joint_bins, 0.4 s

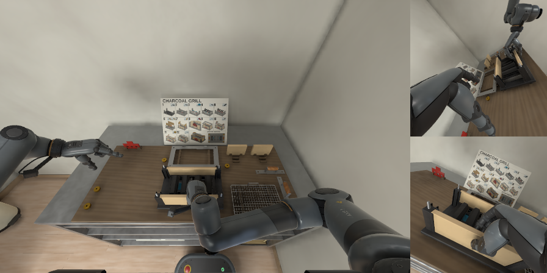R joints 38 36 -91 127 -6 -84 112, 356 66 111, 3 27 -96, 100 -2 3, 18, tips 16 29 123, 25 63 124, 6 63 124, -13 42 57. L joints -11 64 20 103 117 -77 -65, 458 403 230, 14 -29 -95, -40 86 -32, 71, tips 17 13 122, 29 -105 124, 6 -44 75, -13 -40 66. Torso joints 778. Base. Head 0 45. Camera 132 0 695, 71 0 -71, 0 -100 0

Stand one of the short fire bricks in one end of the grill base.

129 128 130 132 130 125 126 63 128 128 128 128 128 128 128 128 128 128 127 133 128 128 128 128 128 128 128 187 128 128 128 128 128 128 128 128 128 128 128 128 128 128 128 128 128 128
